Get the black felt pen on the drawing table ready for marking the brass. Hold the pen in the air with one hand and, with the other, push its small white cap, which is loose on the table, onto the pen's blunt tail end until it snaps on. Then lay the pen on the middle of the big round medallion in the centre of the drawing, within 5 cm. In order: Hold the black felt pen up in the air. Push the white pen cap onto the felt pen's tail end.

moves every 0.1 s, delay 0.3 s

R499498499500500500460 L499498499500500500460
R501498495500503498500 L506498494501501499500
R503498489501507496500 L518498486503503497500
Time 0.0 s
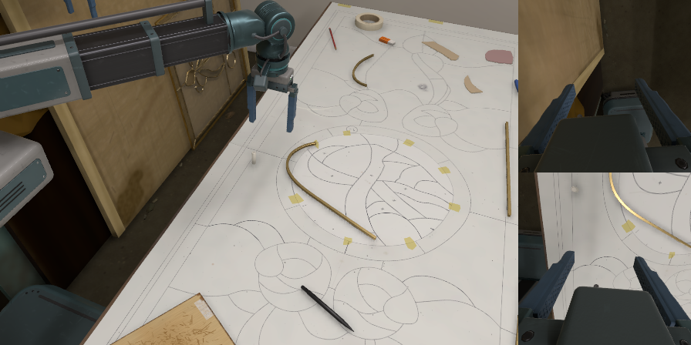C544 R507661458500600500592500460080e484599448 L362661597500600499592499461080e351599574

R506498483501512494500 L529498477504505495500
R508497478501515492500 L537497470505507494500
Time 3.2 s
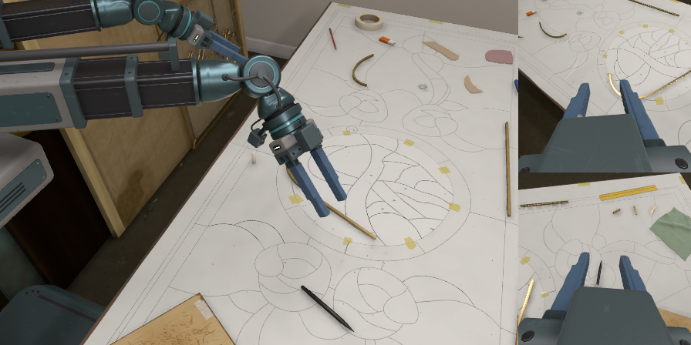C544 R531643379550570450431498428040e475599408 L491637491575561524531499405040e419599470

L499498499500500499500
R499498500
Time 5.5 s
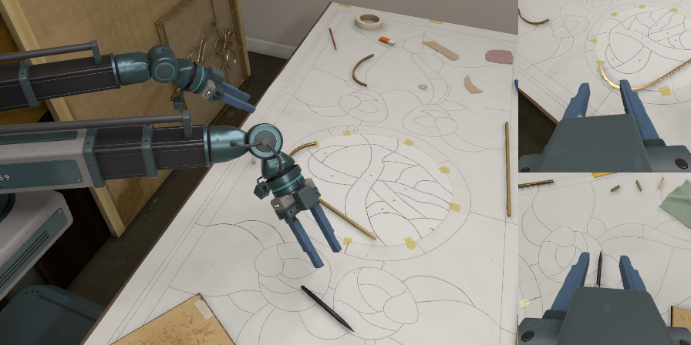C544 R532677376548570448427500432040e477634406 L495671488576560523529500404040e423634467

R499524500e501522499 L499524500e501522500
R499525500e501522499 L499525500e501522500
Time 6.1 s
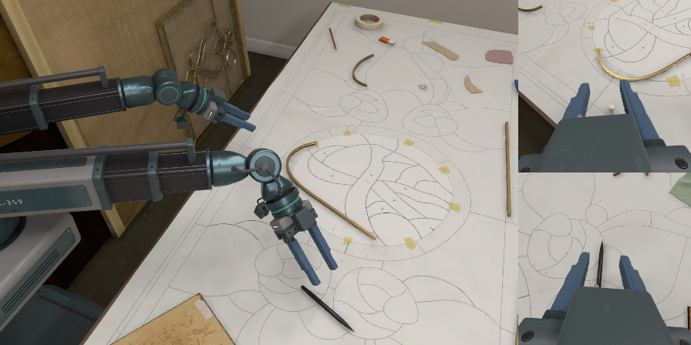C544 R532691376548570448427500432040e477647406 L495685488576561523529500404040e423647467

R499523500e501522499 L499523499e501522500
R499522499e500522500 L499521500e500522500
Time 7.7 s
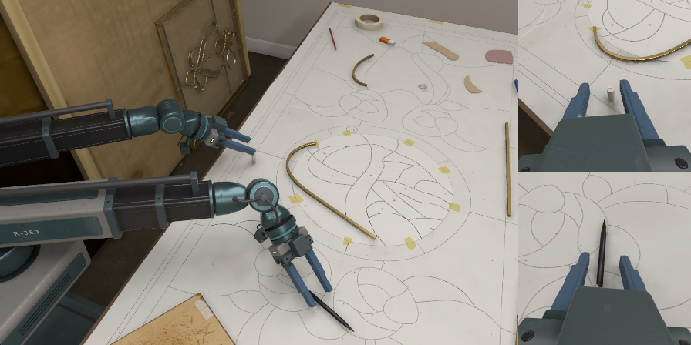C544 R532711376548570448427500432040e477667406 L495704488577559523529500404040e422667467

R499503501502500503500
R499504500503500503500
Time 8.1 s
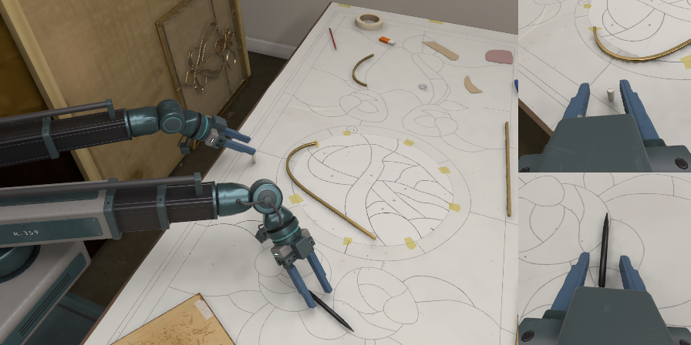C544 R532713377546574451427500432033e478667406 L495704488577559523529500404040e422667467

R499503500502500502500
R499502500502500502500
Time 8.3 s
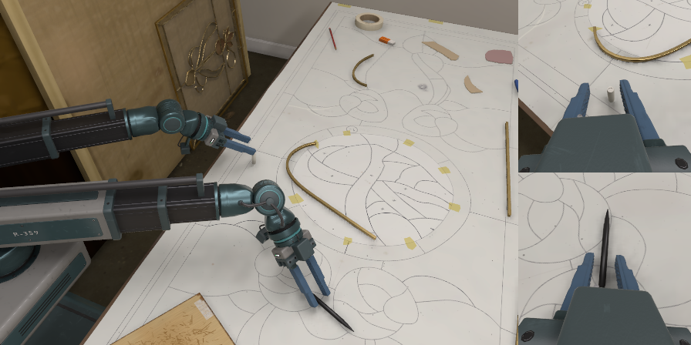C544 R532714377544576452427500432028e479667405 L495704488577559523529500404040e422667467

R499501500
R499501500501500501500
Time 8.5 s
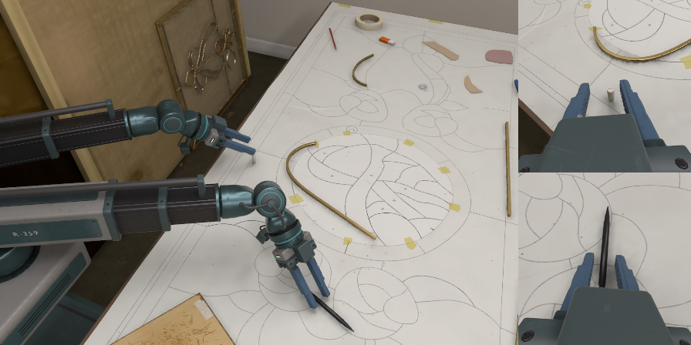C544 R532715377543577454427500432028e480667404 L495704488577559523529500404040e422667467

R499501500502500501500
R499501500502500501500
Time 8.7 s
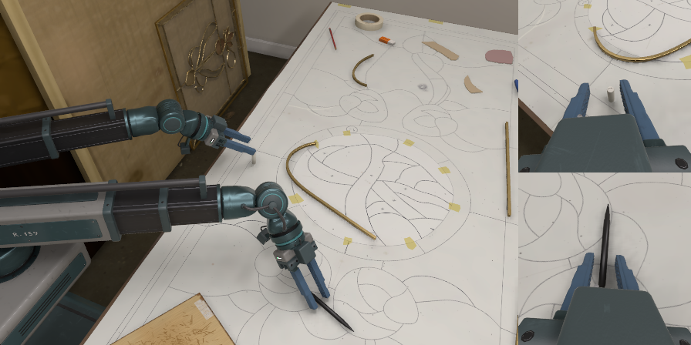C544 R532716377542578455427500432028e480667404 L495704488577559523529500404040e422667467

R499498500500500500500
hold
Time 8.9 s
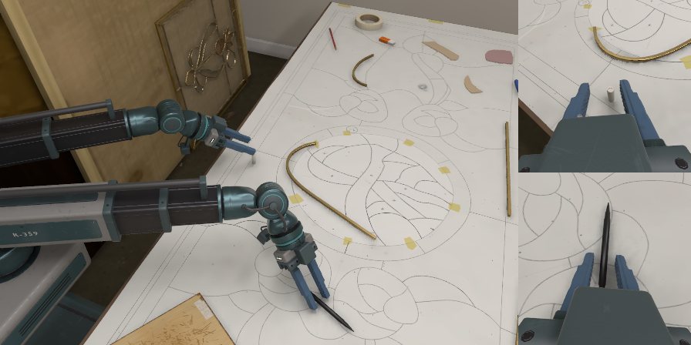C544 R532717377542579455427500432028e481667404 L495704488578559523529500404040e422667467

hold
hold
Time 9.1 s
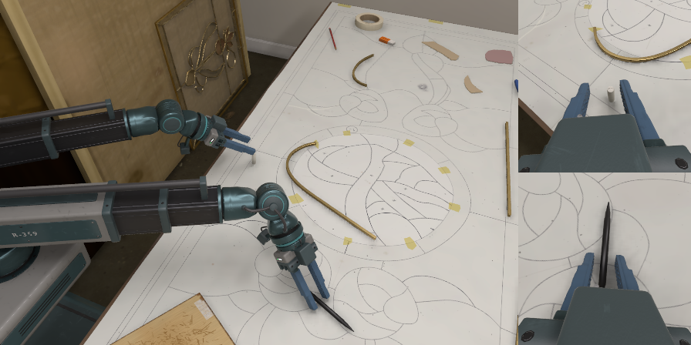C544 R532717377542579456427500432028e481667403 L495704488578559523529500404040e422667467

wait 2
R500497499500500500472 L501504497499500503490
R500497499499500500500 L504510495498500506500
L505514496498500508500
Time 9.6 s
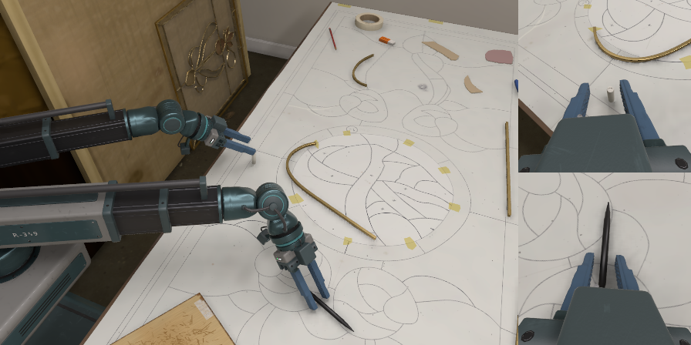C544 R532717377542579455427500432028e481667403 L495704488578559523529500404040e422667467

L504515499497500510500
R499498500500500499500 L503513501497500508500
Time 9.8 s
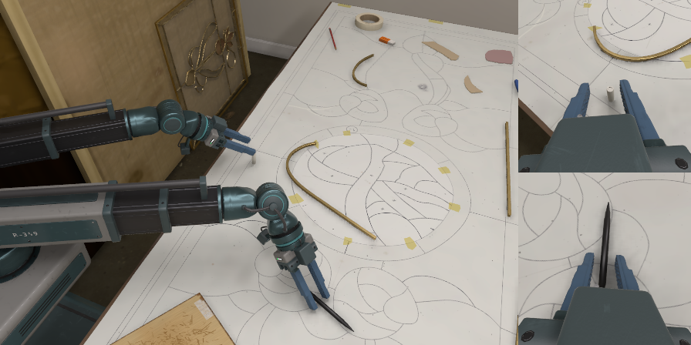C544 R532717377542579455427500432028e481667403 L495705488576560523529500404040e423667467

L502509501498500506470
L500505500499500504500
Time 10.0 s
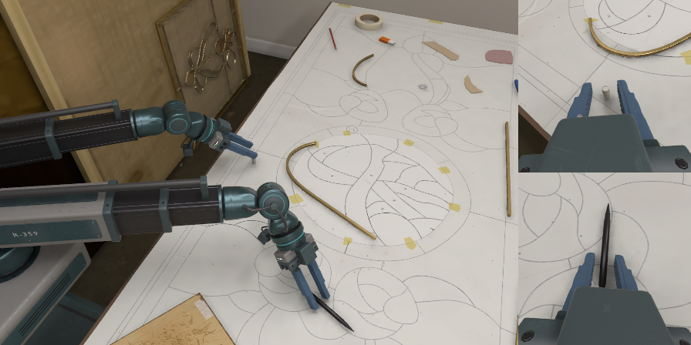C544 R532716377542579455427500432018e481667404 L497708487573565522529500404030e427667466

L499501500
hold
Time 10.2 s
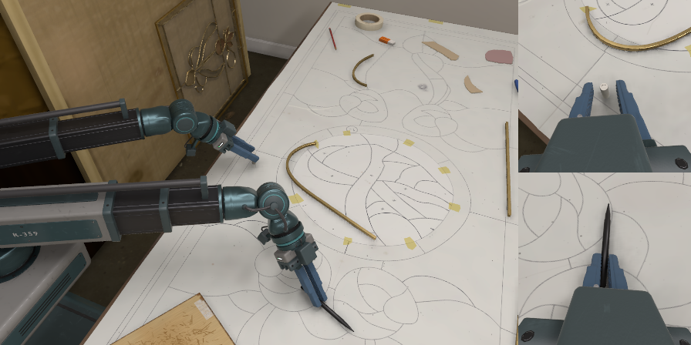C544 R532716377542579455427500432009e481667404 L498711487568570520529500404030e430667468

hold
hold
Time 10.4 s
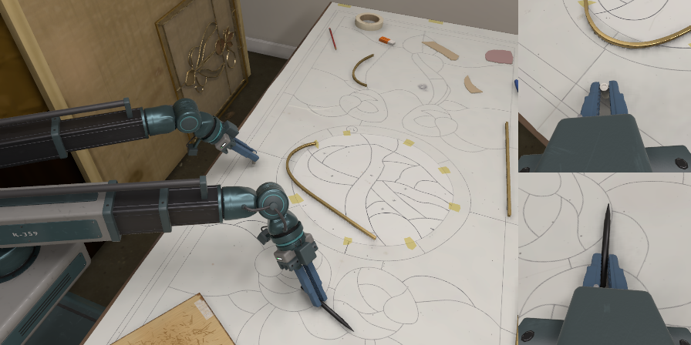C544 R532716377542579455427500432009e481667404 L498712487566572520529500404011e432667468

R503493503499497495500 L500498497504503500500
R506486508498493489500 L503496494509507500500
R507481516499489486500 L506492490515511500500
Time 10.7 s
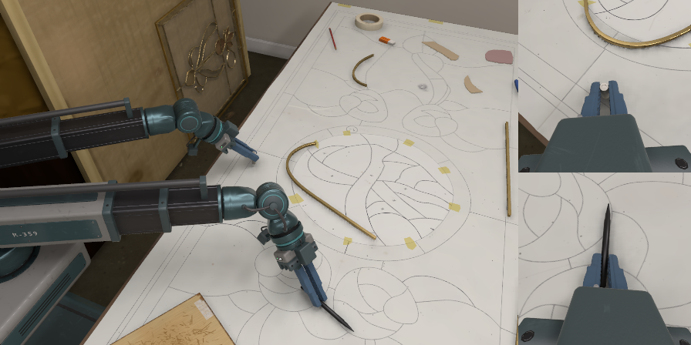C544 R532716377542579455427500432009e481667403 L498712487566572520529500404010e432667468

R508480524500486485500 L507489487519515500500
R509483531503483488500 L508488482522518501500
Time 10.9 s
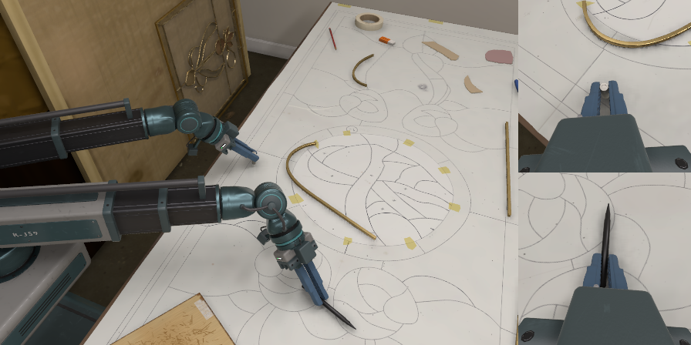C544 R533715378547576456429503430009e480667404 L498712486567572520526504403010e432667468

R508489536506481491500 L510488481524519502500
R507494539508480495500 L511489480525520503500
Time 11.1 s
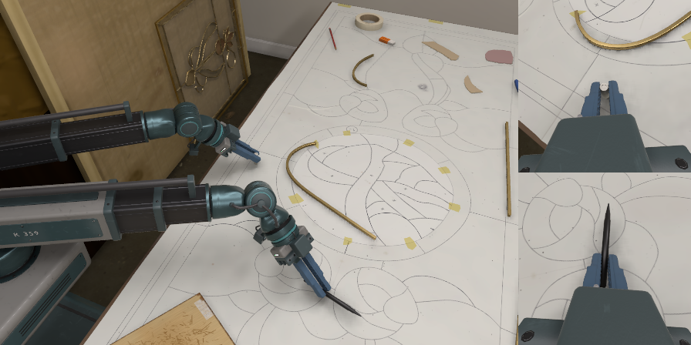C544 R535711382558570460436509424009e475667405 L500711484568569523516516403010e432667465

R506498539508481498500 L510490480525521504500
R506501539509481500500 L510492480525521505500
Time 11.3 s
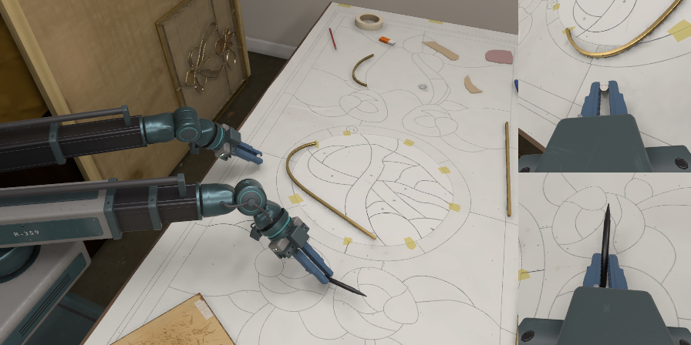C544 R537709389568566469447516417009e470667406 L502709480571566524503532405010e432667461

R505502539510481502500 L510494480525521505500
R504502538510481503500 L510495480524520506500
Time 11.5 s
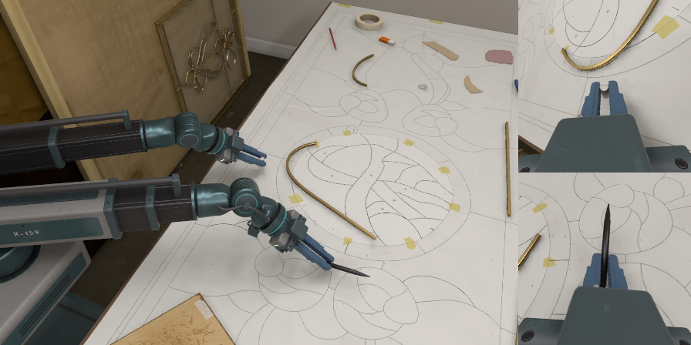C544 R539708397574565483460522411009e468667405 L504707476573563525488549413010e433667456

R504501539509481503500 L509497480524520507500
R504499539509481504500 L509498480524520508500
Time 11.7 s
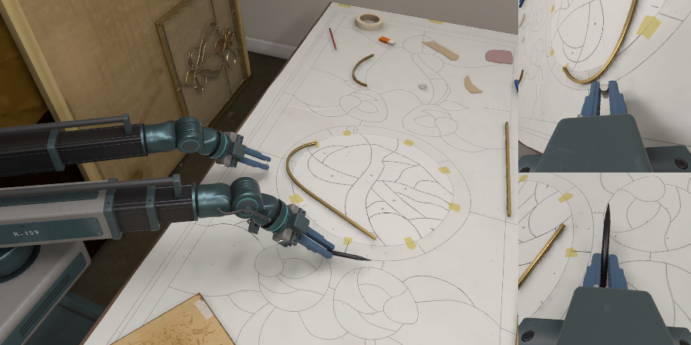C544 R540709406575566498473528408009e468667405 L507706472575562526473563427010e434667453

R503498540509480504500 L509498479524520508500
R502496540509479503500 L508498477524520508500
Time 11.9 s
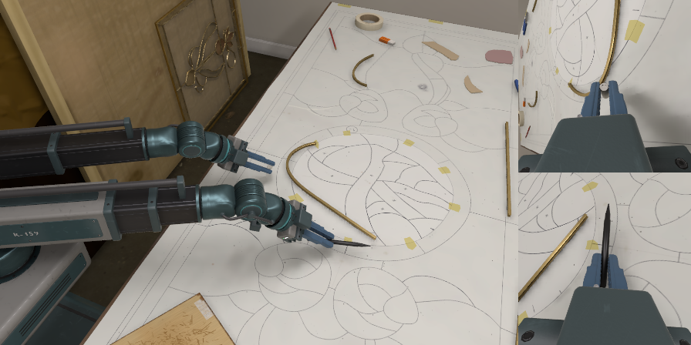C544 R541709414573567513485534407009e470667404 L509705467576560525460573444011e436667449

R502494540509479503500 L507499477524520508500
R501493539509479503500 L508499477524520508500
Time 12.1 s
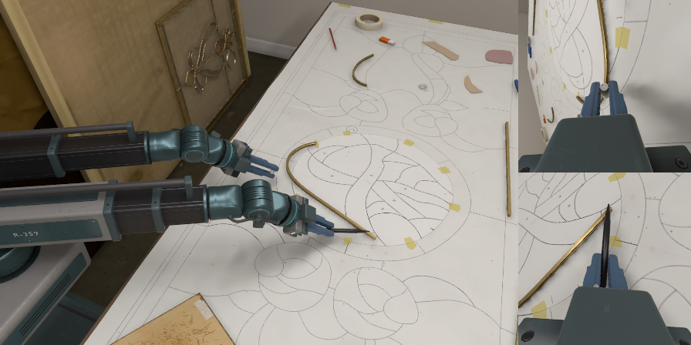C544 R542710422568568527497540408009e474667404 L511705463576561525448578465011e438667446

R500492539509479504500 L508499477524521508500
R498492537509479504500 L508499477524521508500
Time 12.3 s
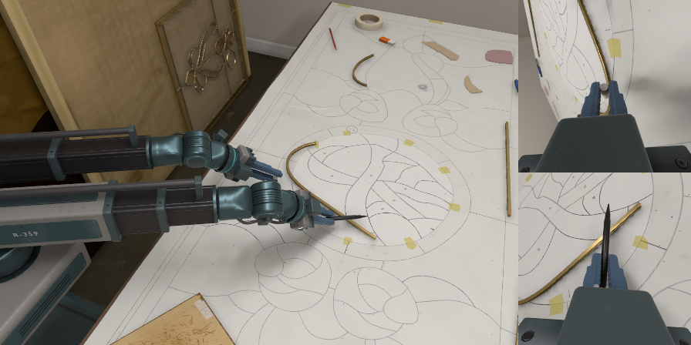C544 R543709431562567541509546412009e478667404 L513705458576561524440579488011e440667442

R497491534508479504500 L509498479523520507500
R496490529507481504500 L510497482521518506500
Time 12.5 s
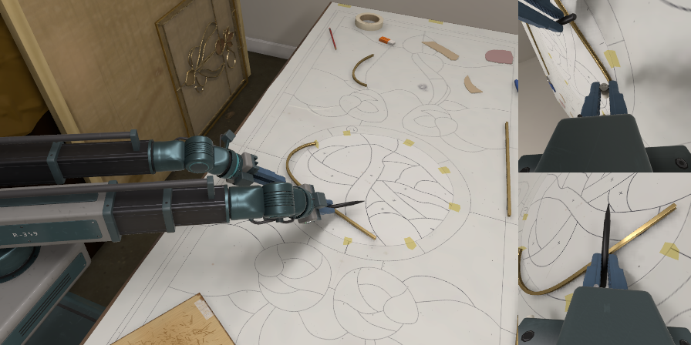C544 R544708439553565554521552417009e484667404 L515705453575561524435576511011e441667438

R495490523506483504500 L510497487519516505500
R494491516505486504500 L509497492516513505500
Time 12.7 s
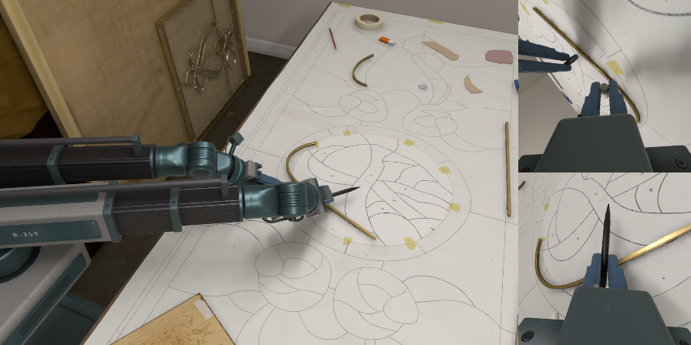C544 R543707447542563566532557425009e491667404 L517706448576561523435568534011e443667434

R494493511504489503500 L508498495512510504500
R495494507502493502500 L506498497509507503500
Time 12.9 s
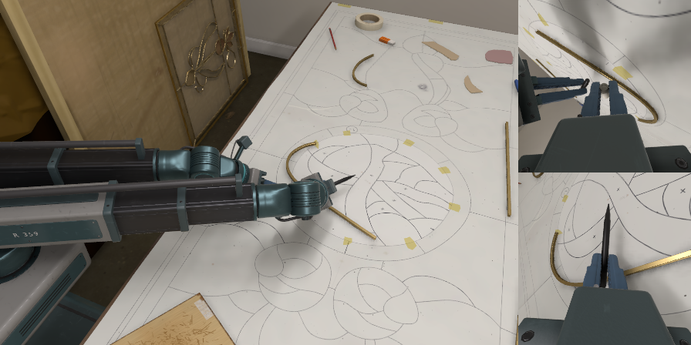C544 R543705453531561573540562432009e497667405 L519705445576561522438559552011e445667431

R496495504502496501500 L503497499506505502500
R497496502501498501500 L501497499
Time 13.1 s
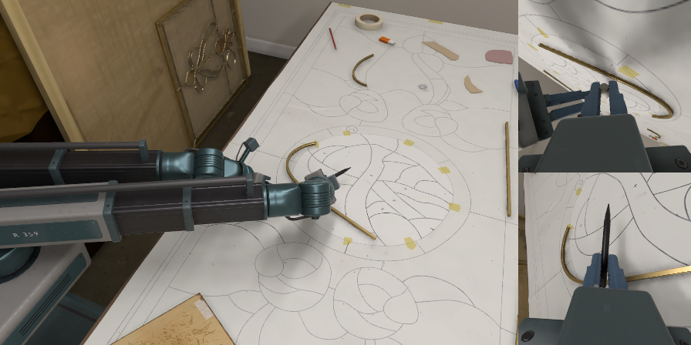C544 R542704456522559578545565439009e502667406 L521706443576561522441550563011e447667430

hold
hold
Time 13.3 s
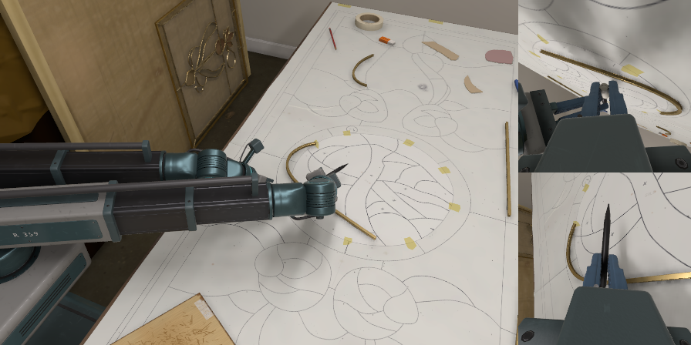C544 R541703458517557580547567442009e505667406 L523706443576561522444544570011e449667429

hold
L499497500500500500500
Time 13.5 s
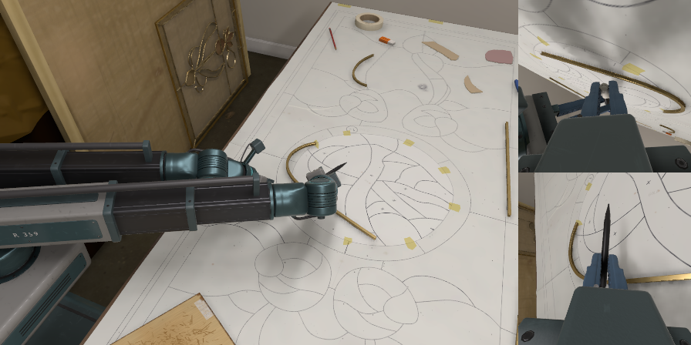C544 R541703458516557580547567443009e505667406 L523705443576561522444544570011e449667429

hold
L501498502
L503498503
L504498503
L504497503
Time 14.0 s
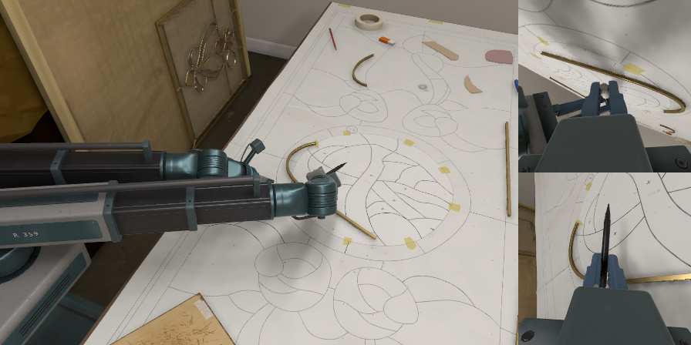C544 R541703458516557580547567443009e505667406 L523705443576561522444544570011e449667429

L504497504
L504498504
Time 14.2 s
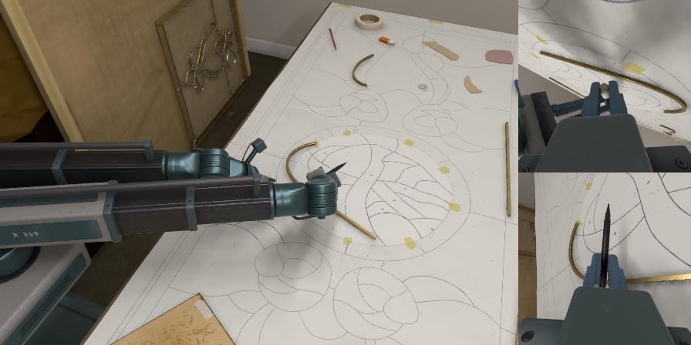C544 R541703458516557580547567443009e505667406 L524706443576561522444544570011e450667430

L504498504
L503498504
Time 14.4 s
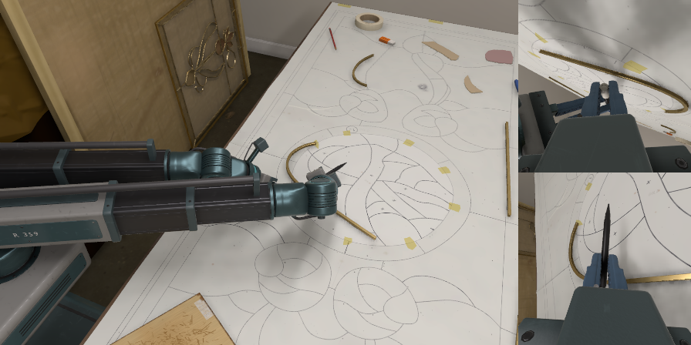C544 R541703458516557580547567443009e505667406 L525705444576561522444544570011e451667430

L503497504
L503497504
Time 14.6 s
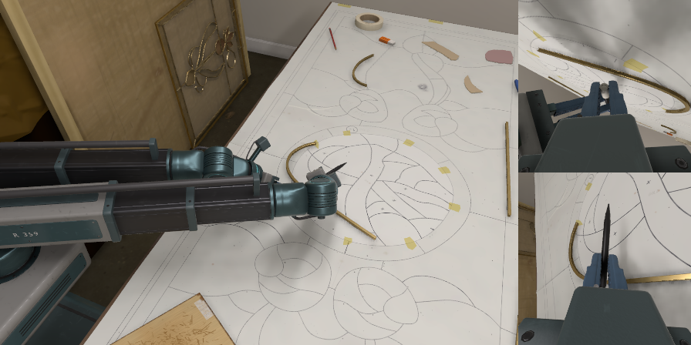C544 R541703458516557580547567443009e505667406 L526706445576561522444544570011e452667431

L504498503
L504498503
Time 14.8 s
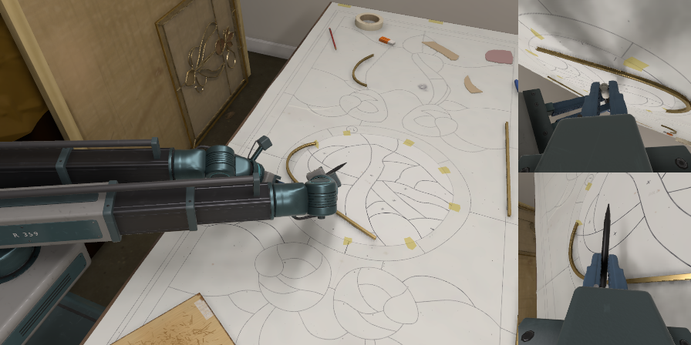C544 R541703458516557580547567443009e505667406 L527705446576561522444544570011e454667432

L504498503
L503497504
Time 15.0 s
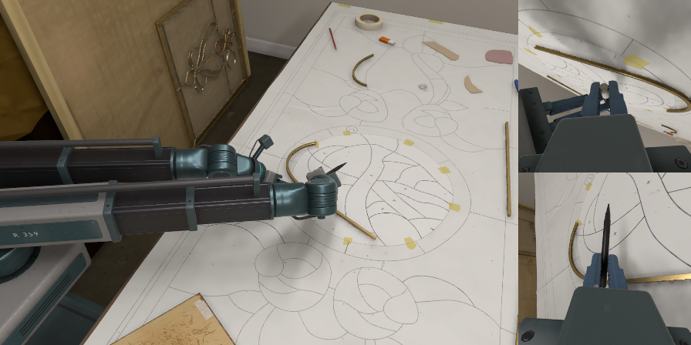C544 R541703458516557580547567443009e505667406 L528705447576561522444544570011e455667433

L503497503
R499498500 L499498500
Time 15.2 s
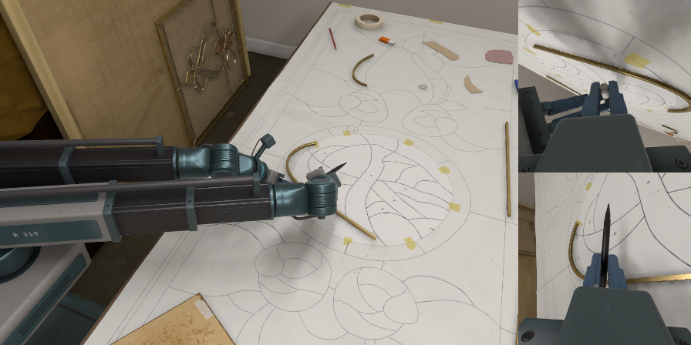C544 R541703458516557580547567443009e505667406 L529706447576561522444544570011e455667433

R498498499 L498498499
hold
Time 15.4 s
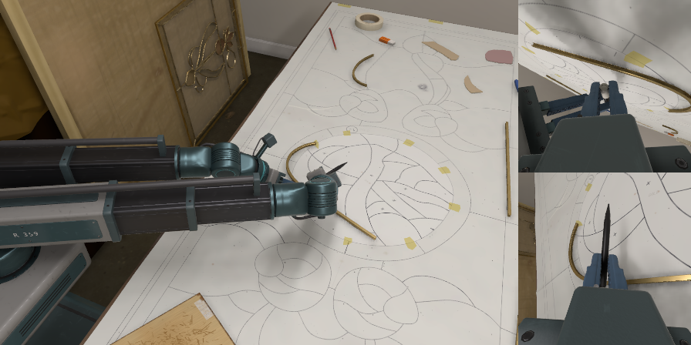C544 R541703458516557580547567443009e506667406 L529706448576561522444544570011e456667434

hold
hold
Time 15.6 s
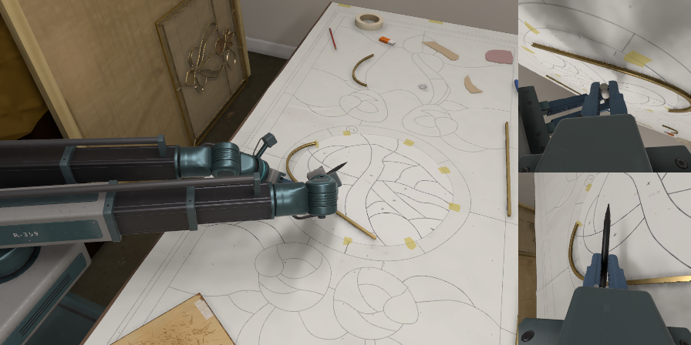C544 R541703458516557580547567443009e506667406 L529706448576561522444544570011e456667434

hold
L502498502
L505498505
L506498506
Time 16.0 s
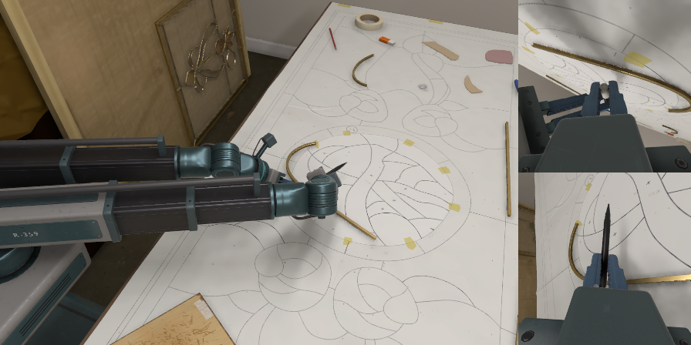C544 R541703458516557580547567443009e506667406 L529706448576561522444544570011e456667434

L506497507
hold
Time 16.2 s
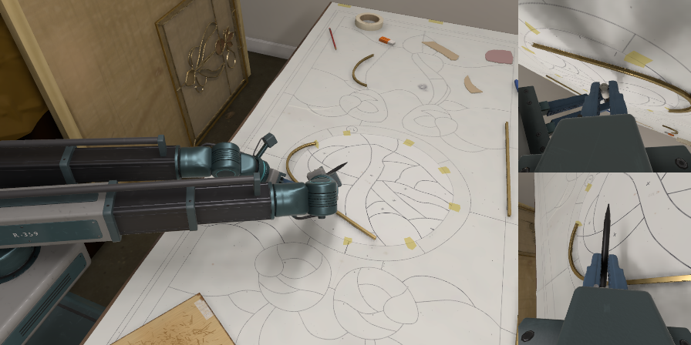C544 R541703458517557580547567443009e506667406 L530706448576561522444544570011e456667434

hold
L501498502
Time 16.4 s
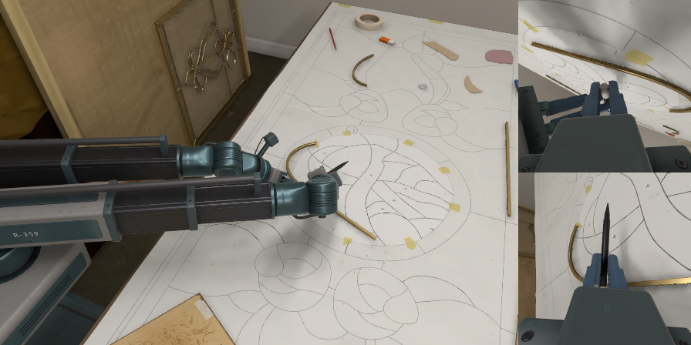C544 R542703458517557580547567443009e506667406 L530706449576561522444544570011e457667434

L498498500
L496498498
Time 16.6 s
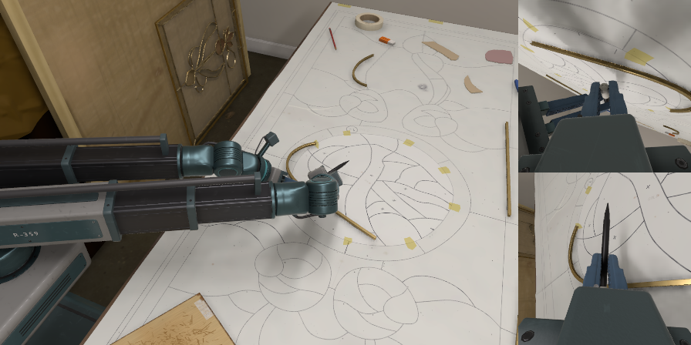C544 R542703459517557581547567443009e506667407 L531706449576561521445544570011e457667435

L496498497
L497497498
